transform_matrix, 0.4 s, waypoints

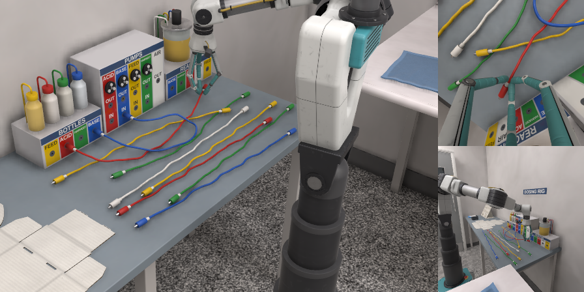R 556 -465 835, 1 0 -100, 98 18 1, 3, tips 0 -12 199, 3 3 200, -6 5 198. Base. Camera -275 1092 1795, 37 -75 -55, -89 -46 3
matrix: -0.175 0.984 0.012 0.556 0.984 0.175 0.003 -0.465 0.001 0.012 -1.000 0.835; gripper: 0.003; thumb: 0.000 -0.012 0.199; index: 0.003 0.003 0.200; middle: -0.006 0.005 0.198
base: 0.000 0.000 0.000

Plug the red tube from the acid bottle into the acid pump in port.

matrix: -0.478 0.877 0.038 0.571 0.878 0.479 -0.002 -0.389 -0.020 0.033 -0.999 0.877; gripper: 0.000; thumb: 0.000 -0.006 0.197; index: -0.005 -0.003 0.196; middle: -0.002 0.001 0.196
